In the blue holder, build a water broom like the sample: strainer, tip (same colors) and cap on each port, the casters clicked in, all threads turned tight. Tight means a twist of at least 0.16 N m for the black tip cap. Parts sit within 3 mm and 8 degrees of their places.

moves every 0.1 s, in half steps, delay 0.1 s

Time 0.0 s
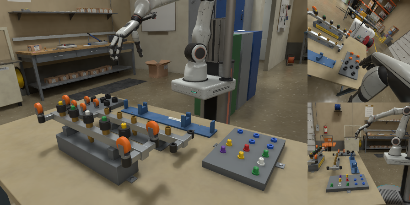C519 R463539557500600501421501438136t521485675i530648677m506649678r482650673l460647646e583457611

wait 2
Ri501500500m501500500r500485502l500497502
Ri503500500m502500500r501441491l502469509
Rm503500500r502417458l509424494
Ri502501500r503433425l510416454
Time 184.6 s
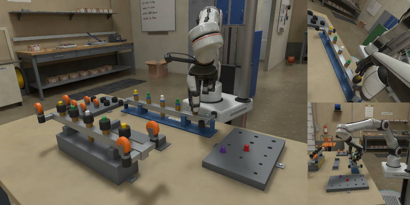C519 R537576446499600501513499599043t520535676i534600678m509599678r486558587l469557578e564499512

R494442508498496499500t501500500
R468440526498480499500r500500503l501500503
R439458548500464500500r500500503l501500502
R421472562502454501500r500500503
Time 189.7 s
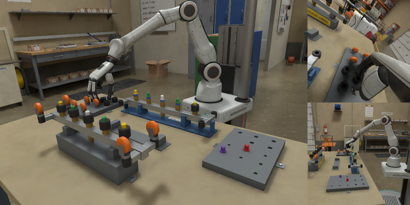C519 R427591528501600501420501440043t521535676i534599678m509599678r486557594l470555585e545484563

R503498499
hold
Rt501502500i500496499m500498500
Rt501504500i500494499m500495500
Ri500495500
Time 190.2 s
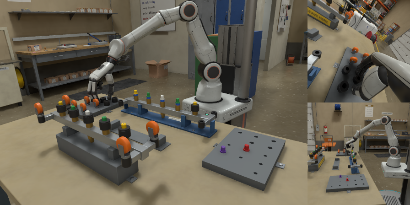C519 R428591527501600501420501441042t521535676i534598678m509598678r486557594l470555585e545484563

Rt500503500m500495500
Rt500503500i500497500m500495500
Ri500495500m500495500
Rt500503500m500495500
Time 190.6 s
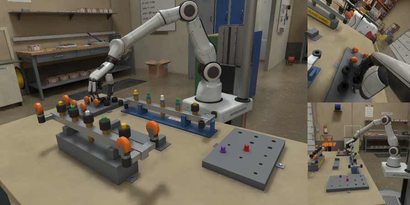C519 R428591527501600501420501440030t522540676i534591678m509591678r486557594l470555585e545484563

Rt500503500i500496500m500495500
Rt500499500i500495500m500499500
Ri500495500m499501500
Rt500506499i499499499m499497499l500500499
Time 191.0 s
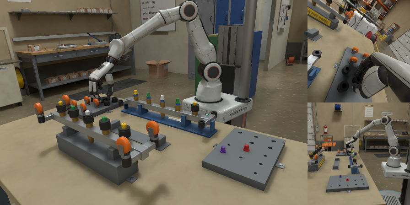C519 R428591527501600501420501440026t522540677i534587678m509588678r486557594l470555585e545484563

Rt501517496i499496498m499493497r500501496l500501497
R502496501m500493497r500500496l501501496
R502486501t501516496i499493498m500492497r500500496l501501496
R502474501t501516496i499492498r500500496l501501496
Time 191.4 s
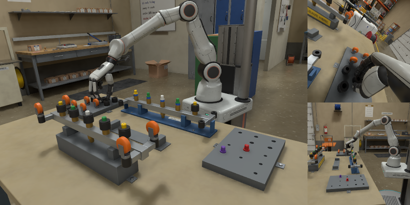C519 R428591527501600501420501440023t522543676i534587678m509587677r486557591l470556582e545484563

R502466501t501517496m500491497r500500496
R504460498500498500500i498491497r500501496l501501497
R518446488498488499500t502517495r500501496l500501497
R533434476500474500500t502518495m499490496r500501496l500501497
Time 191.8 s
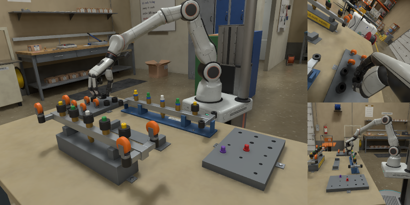C519 R428583527501600501421501439022t522543676i534586678m509587678r486558585l470557577e549483564

R555434462500460500500t502520494i498491497m499490496r499501496l500501497
R574444449498448499500t502522493i498489496m499489495l500501497
R581458441498442499500t502524492m500488495r499502498
R585468439499438497500t502523493
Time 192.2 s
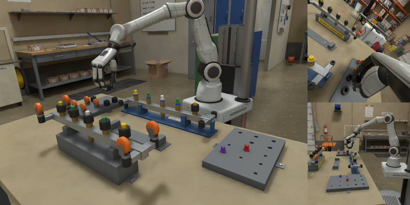C519 R439571520500600501440500420022t522543676i533586678m508586678r486559581l469559574e554481564

R586476438501436496500r500502499
R586478438498436496500r500502499
R589482437498436496500
R589484437499436494500
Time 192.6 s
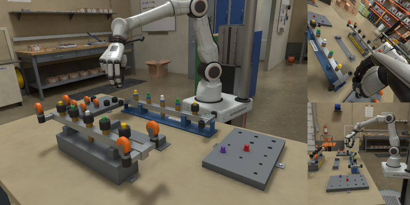C519 R457565506499600501483501402022t522544676i533586678m509586678r486561580l469559573e558480563

R589488437499436494500
R590490435499434494500
R589492437499434494500
R589494437499436494500
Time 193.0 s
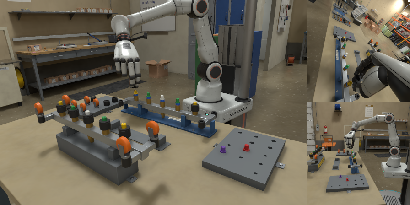C519 R479562491499600501537501407022t522544676i533586678m509586678r486561580l469559572e557481558

R589496437499436494500
R589498437501436496500
R590498435501434496500
R591502434501434496500
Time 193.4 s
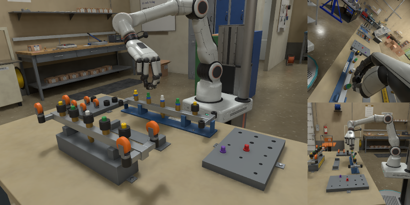C519 R498561477499600501576501435022t522544676i533586678m509586678r486561580l469559572e554483550

R590506435501436496500
R586508438501438496500
R571512449501448496500
R555516462499460497500
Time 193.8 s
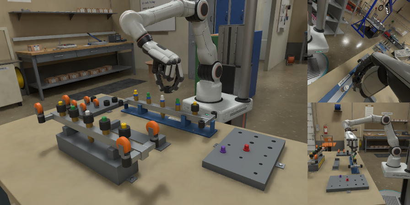C519 R516562463500600502597500477022t522544676i533586678m509586678r486561580l469559572e553486539

R530512481499480497500
R511504495499494497500
hold
hold
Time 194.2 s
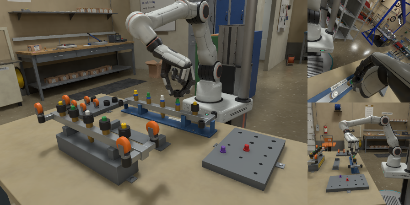C519 R522565459501600502600500491022t522544676i533586678m509586678r486561580l469559572e553488536

hold
hold
R501498506
hold
R499498504
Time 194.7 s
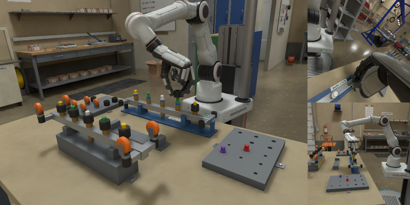C519 R522565460501600502600499490022t522544676i533586678m509586678r486561580l469559572e553487536

hold
hold
hold
R502508504499500502500
R504518505498500503500
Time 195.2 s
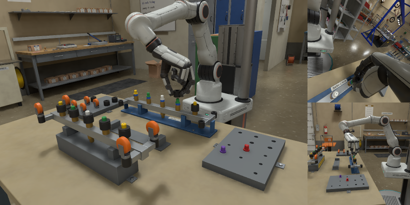C519 R522565460501600502600499490022t522544676i533586678m509586678r486561580l469559572e553487536

R502522504
R501522503
R502518501
R501516503
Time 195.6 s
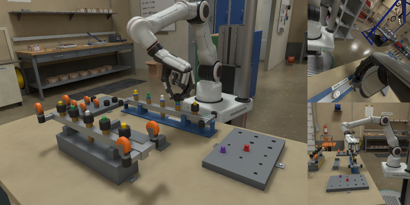C519 R522570460500600501600500490022t522544676i533586678m509586678r486561580l469559572e553487536

R501512503
R501512503
R501510503
R501508503
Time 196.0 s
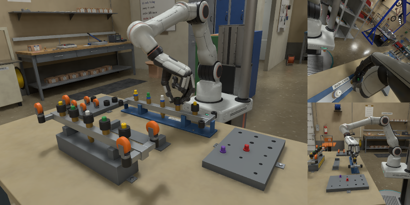C519 R522573460500600501600500490022t522544676i533586678m509586678r486561580l469559572e553487536

hold
hold
R501500503500530500500t501521494i499491497m499489495
R501500503500564500500t501517495i499492498m499490496
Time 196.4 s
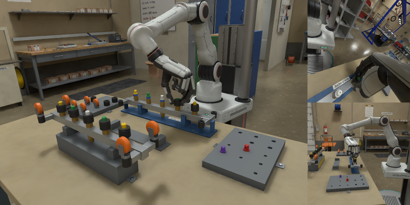C519 R522574460500600501600500490022t522544676i533586678m509586678r486561580l469559572e553488536

R501500503498580499500t501514496i499494498m499492497
R501500503497582501500t501512496m500493497
R501500503496582502500t500512497i499495499
R501500503496582502500
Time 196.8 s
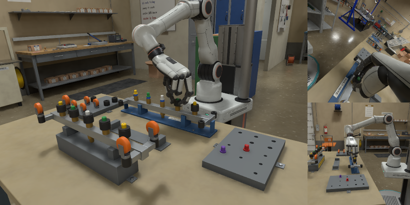C519 R522574460501600502576501435022t522543676i534586677m509586677r486561580l469559572e563480551

R501500503496580502500t501516496i499494498m500492497
R501500503498574503500
R501500503499568502500t501515496
R501500503499562502500m499492497
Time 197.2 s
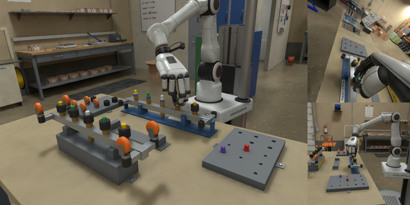C519 R522574460500600501533501406022t521543676i534586677m509586677r486561580l469559572e573478561

R501500503498554503500
R501500503498548503500
R501500503498544503500t502516496
R501500503499540502500
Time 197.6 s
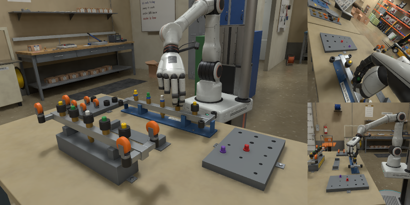C519 R522574460500600501487501401022t521543676i534586677m508586677r486561580l469559572e582478571

R501500503499536502500
R501500503501532503500
R502500501502532501500
R500500500502530501500
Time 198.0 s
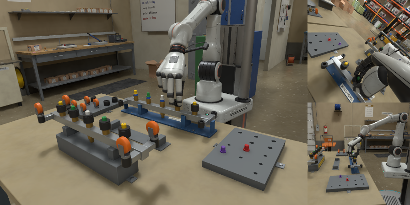C519 R522574460500600500464500407022t522543676i534587678m508587678r486561580l469559572e584478575

R499500502500528500500
R501500503499530502500
R501500503502532501500t501514496
R500500500502534501500
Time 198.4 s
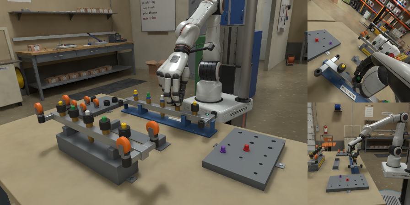C519 R522574460499600500441500420022t522543676i534587678m508587678r486561580l469559572e584478577

R500500500502538501500
R499500502500542500500
R499500502500552500500
R499500502502562501500
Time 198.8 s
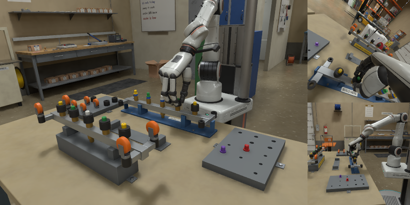C519 R522574460499600500419499441022t522543676i534587677m508586678r486561580l469559572e582478575

R499500502502576501500
R499500502503586499500
R500500500503592499500
R500500500503594499500
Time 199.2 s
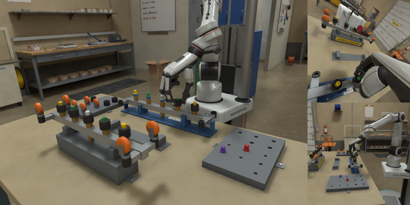C519 R522574460499600500401499488022t522543676i534587677m508586678r486561580l469559572e578478565

R500500500503598499500
R500500500504602498500
R501500503502606497500
R501500503502606497500
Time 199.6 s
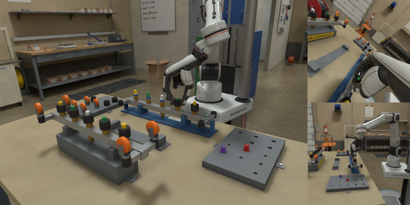C519 R522574460498600500419498559022t521543676i534586677m508586678r486561580l469559572e574481542

R501500503502608497500
R500502500501606496500
R502500501499608497500
R502500501498608496500
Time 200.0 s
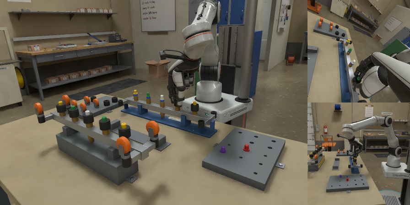C519 R522574460498600501497499600022t521543676i534586677m508586678r486561580l469559572e562492522

R502500501498602496500
R502500501498596496500
R502500501498588496500
R502500501496578495500t502516496i498493498
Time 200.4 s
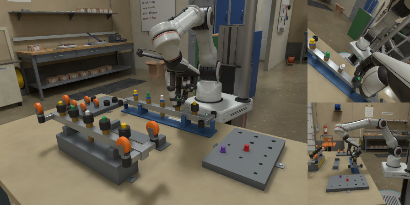C519 R522575460498600502560500580022t521543676i534586677m508586677r486561580l469559572e554495520

R502498501495572497500
R502498501495562497500
R502498501495538497500
hold
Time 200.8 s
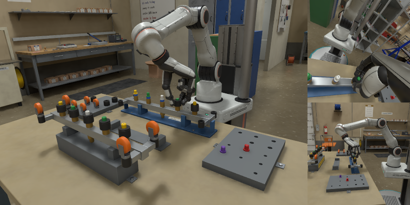C519 R522575460499600503593500537022t522543676i533587677m508586677r486561580l469559572e551493526

R502500501496502499500
hold
hold
R502498501498496499500t501512497i499495499m500494498
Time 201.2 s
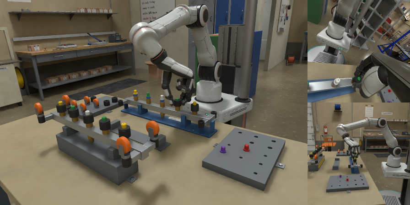C519 R522575460499600502595500531022t522543676i533587678m508586677r486561580l469559572e551492528

R502498501498494499500t500504499i500498499m500498499
R502498501498494499500t500499500i500501500m500501500
R502498501498488499500i500501500
R502498501500468500500t499499500i500502500m500502500
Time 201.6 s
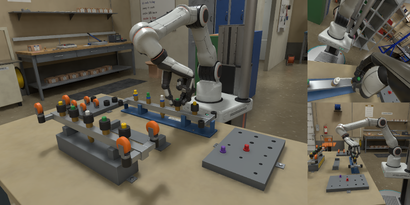C519 R522575460500600501594500534024t523542676i534588678m508587678r486561580l469559572e551492527

R502498501500446500500t499498500i500502500m500503500
R502498501500432500500t499496500i500504500m500505500
R501500503502424501500t500496500m500503500
R502500501502414501500t500499500i500503500m500504500r500498503l500499502
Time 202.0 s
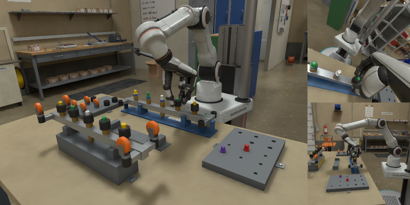C519 R522574460500600500571500571032t522538676i534592678m508591678r486561580l469559572e553495522

R502500501502406501500t500501500i500502500r500496505l500499505
R501498503503398502500i500502500r500496506l500498504
R501498503503394502500m501501500r500499508l501498507
R502498501502392501500r500500506
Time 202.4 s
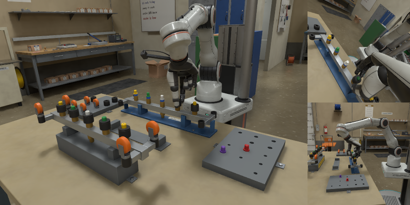C519 R522575460500600500515500599035t522538676i534594678m508594678r486557585l469557577e560493521

R501498503501392503500r500500506l501499506
R501496503501394503500r500500503l501500502
R501494503499394502500r500500503l501500502
R501496503499394502500
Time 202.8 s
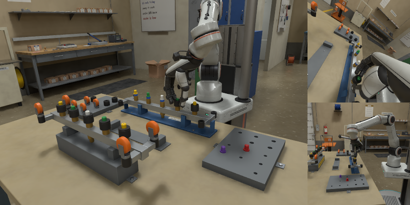C519 R522574460500600502431499573036t522538676i534595678m509595678r486557593l470556583e572483539

R501496503499398502500r500500501
R502496501497402501500
R502496501497404501500
R501496503496406502500
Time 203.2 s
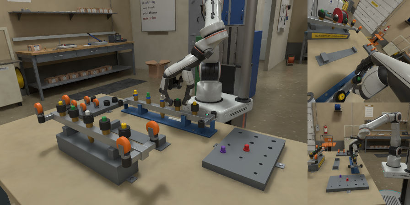C519 R522574459500600503400500505036t522538676i534595678m509595678r486557594l470556584e577478560

R501496503494412501500
R501496503496424499500
R501496503496436499500
R501496503496448499500
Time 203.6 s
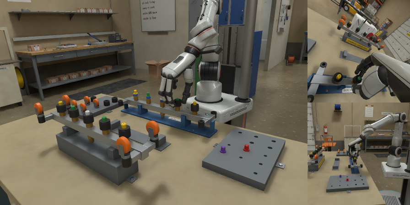C519 R522575459499600503416501445036t522538676i534595678m509595678r486557594l470556584e582478574

R498496503496456499500
R498496503496462499500
R499496502497466501500
R499498502497470501500
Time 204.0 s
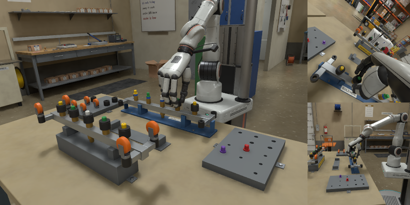C519 R522575460499600502437501423035t522538676i534595678m509595678r486557594l470556584e584478576

R497498501498470499500
R497498501498472499500
R499498502498472499500
R499498502498470499500
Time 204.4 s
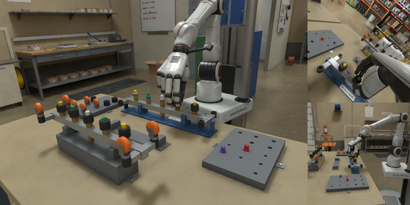C519 R522575460498600501459501409035t522538676i534595678m509595678r486557594l470556584e584478575

R499498502498466499500
R499498502499464497500
R499498502499462497500
R499500502498458499500
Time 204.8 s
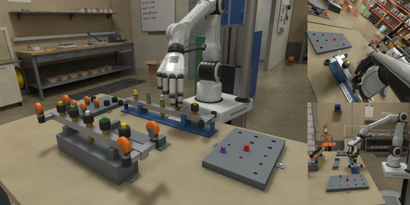C519 R522574460499600501484501401035t522538676i534595678m509595678r486557594l470556584e582478571

R499500502498454499500
R499500502499448497500
R499500502501442498500
R499500502501434498500
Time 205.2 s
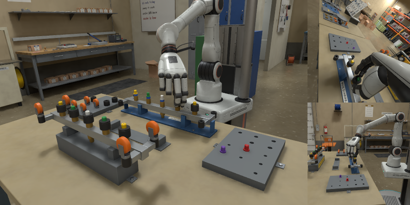C519 R522574460499600500516500401035t522538676i534595678m509595678r486557594l470556584e578477566

R499500502501428498500
R499500502502424497500
R499500502502420497500
R499500502502416497500
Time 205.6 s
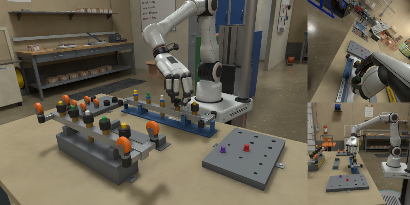C519 R522574460499600499570500429035t522538676i534595678m509595678r486557594l470556584e563481551

R499500502504416498500
R499502502506420499500
R501502503506430499500
R501500503504460498500
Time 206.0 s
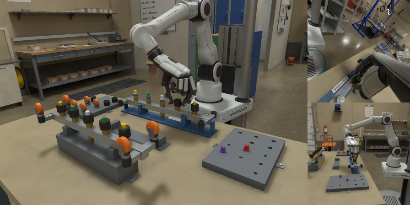C519 R522575460499600499598500482035t522538676i534595678m509595678r486557594l470556584e553487537

R501500503504486498500
hold
hold
R498498503503504502500t499502500i500498500m500498500
